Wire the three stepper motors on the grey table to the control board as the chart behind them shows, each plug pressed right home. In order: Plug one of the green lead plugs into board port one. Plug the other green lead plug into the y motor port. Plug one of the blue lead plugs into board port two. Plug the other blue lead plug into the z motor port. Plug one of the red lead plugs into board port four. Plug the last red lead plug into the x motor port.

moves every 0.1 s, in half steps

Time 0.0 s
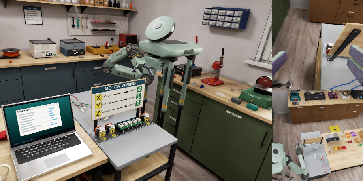C521 R526604592545563437423491436120e449620681

hold
B500498503
B499492509
B498483518
B497475527
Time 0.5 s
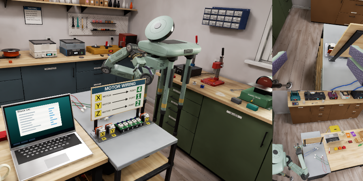C521 R528604593547564439426491434120e447620681

B497468536
B496464542
B496462544
B496460546
B496460545
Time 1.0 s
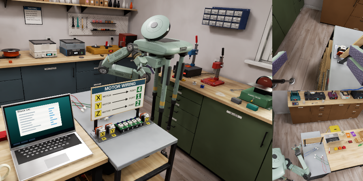C521 R534604603556564447437491423120e441620677

B497464540
B497469535
B498476528
B498483521
B499491511
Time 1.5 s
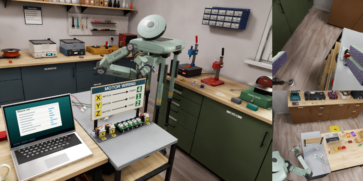C521 R537604610561563453445491417120e436620673

hold
hold
hold
hold
R498502500500498502465
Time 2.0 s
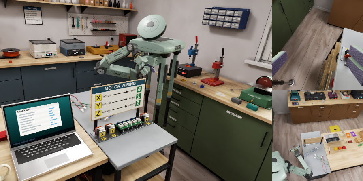C521 R537604609561564453445491417120e436620672

R487512490503490507500
R472522482508480513500
R461532474511474520500
R460534472511472522500
R460534472511470524500
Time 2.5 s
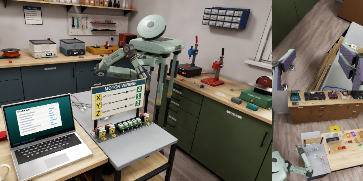C521 R529611604559575470464491407087e437623665

R458534472508468525500
R458536472506470525500
R456536471506470527500
R456534471504470527500e510484471
R458532470502470527500e508464489
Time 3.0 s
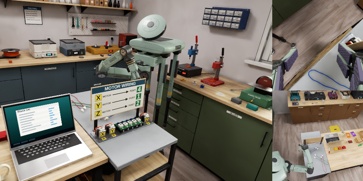C521 R517620597547588490494492400085e440623655

R458534472502470527500e507442505
R456534471500470526500e508432513
R456532471498470526500e510436514
R456532469496470526500e513440510
R456534469494470525500e510464499
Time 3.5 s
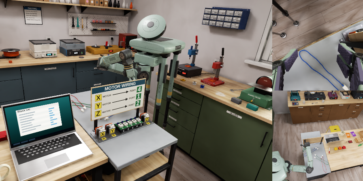C521 R506629589527596500523494403085e442608656

R456534469492470525500e510468497
R458534470492470525500e510468501
R456532469490470525500e508478499
R458532470489470523500
R458532470489470523500
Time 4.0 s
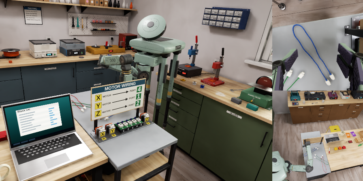C521 R494638581506600497550495414085e444603655

R458532470487470522500
R458530470485470520500
R458532470485470520500
R458532468483470520500
R460532468483470518500
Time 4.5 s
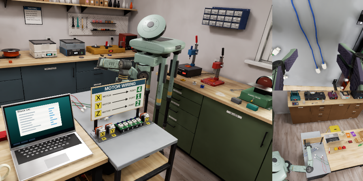C521 R483646573490598484572496431085e442607656

R460532470481468517500
R462530470482470515500
R466526473482474514500
R473520478486480510500
R478516485489484508500
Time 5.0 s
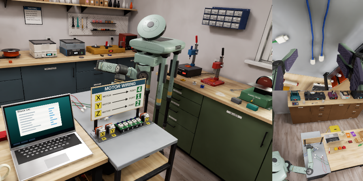C521 R474653566484593468587498451085e439614662

R489508492
hold
R500500500500500500500
hold
R504496503502500498515
R520474517508502489500
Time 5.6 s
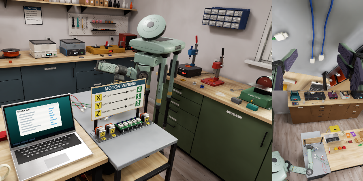C521 R474653566485593467588497453088e439615663

R541450534515504480500
R556432549522506473500
R563426556527506470500
R563424556527506468500
R567420556525504465500e514452500
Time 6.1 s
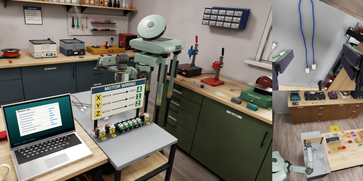C521 R489635579508599485583485447100e441609660

R567420556523504465500e514452504
R565420556523502465500e510468499
R565422556523500465500
R567420556522500463500
R567420556522498463500
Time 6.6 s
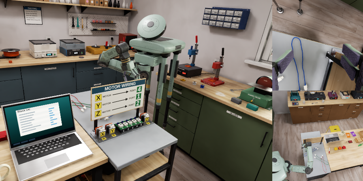C521 R506614593538592503576470442100e443601661

R568416558522498461500
R567418556520496462500e503498494
R569416556518494462500e503496496
R567416556518492462500e502506488
R560414557518490462500e501518476
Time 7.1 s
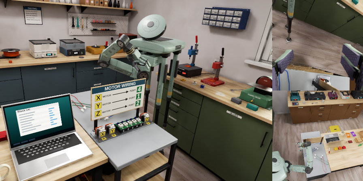C521 R523593608565574518567456440100e444600659

R551418552520488462500
R541420550519482464500
R528424544519478468500
R515428539518474470500e510512461
R499436532520472475500e512512459
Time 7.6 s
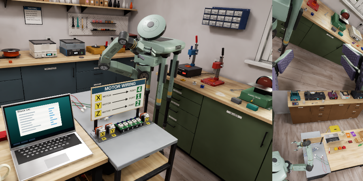C521 R531573619577549541564447444100e445604650

R490442527520468477500e517512452
R486446524519466481500e522510449
R485446522519466481500e523508451
R482446524519466483500
R481446521519468483500
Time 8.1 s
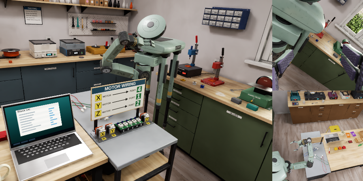C521 R526559626567528568569444454100e451606638

R483448522518468485500
R483448522520466485500e524508461
R480446523520466485500e526504461
R481446521520466485500e525502465
R481448521520466487500
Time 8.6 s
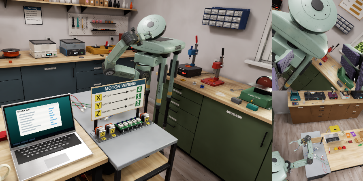C521 R521545631546506589573441466100e457607628

R483448522522466489500
R481450521520466489500
R477454521520466491500
R467460519517462492500e534520459
R459470518513460496500e544532450
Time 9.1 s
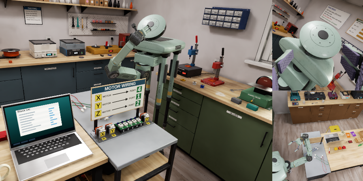C521 R515533637515489598577440481100e465609619

R449484517506460501500e546534450
R441498516501460504500e543538456
R433508515495460507500e537532465
R430518512491462509500e542536464
R428522510487462508500e548538463
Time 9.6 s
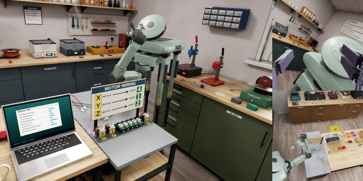C521 R498534641482492598582444510100e475618608

R428526510485462508500e561538458
R428526510485462506500e556532466
R430524510485462504500e548524473
R430524510483462504500e550518475
R430526508483462504500e539516481
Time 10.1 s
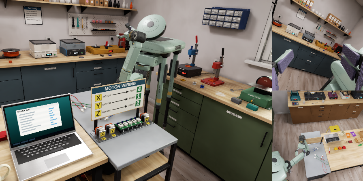C521 R479540644450503587575452545100e489626599

R432526508484462502500e524508489
R430524510482462499500e534504487
R432524510482462497500e549498483
R432524506484462496500
R436522509484464496500
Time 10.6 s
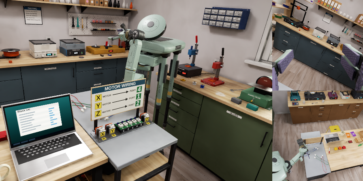C521 R461547646425516564555460574100e498627596

R434524509485464494500
R434522509485462492500
R434522509485462492500e516472498
R436526507485462490500e508470501
R437534501484464488500e510470501
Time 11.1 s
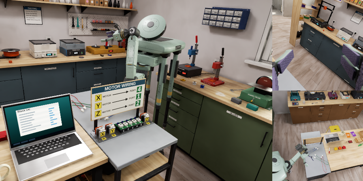C521 R444554647410530533524469592100e502621595

R441546491482470483500e520472499
R447562478479476477500e541476494
R455578463478486472500e546488493
R465590452476496468500e554494492
R474596444477504466500e548502493
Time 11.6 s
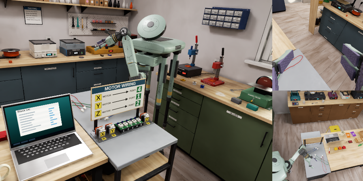C521 R432573639417554512506486599100e512616594

R482596441477506466500e549498495
R485598439479506467500e541502496
R487596439479506467500e540488500
R487596437479506467500e530490500
R487594437477504466500e524480503
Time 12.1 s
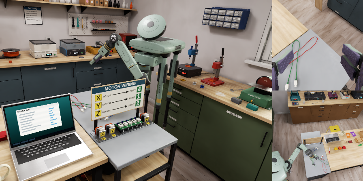C521 R428598623437578504510504599100e522616593

R485600437477504466500e520476505
R485596437476502468500
R485598435474500468500e503474507
R485594439474498468500e501466508
R486590441476498470500e489474506
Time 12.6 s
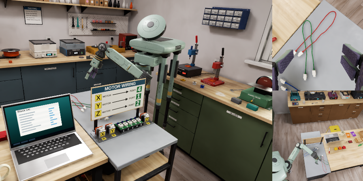C521 R423624606462591485515522596100e525610594

R488582444478498472500
R489566454481498479500
R490548468486498484500
R494524485
R499508496496498497500
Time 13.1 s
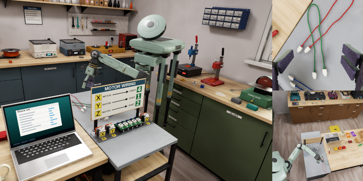C521 R421637597476594474518530594100e520608595

R500500500
hold
R502502500500500498460
R517520494507496491460
R536538487513490482460
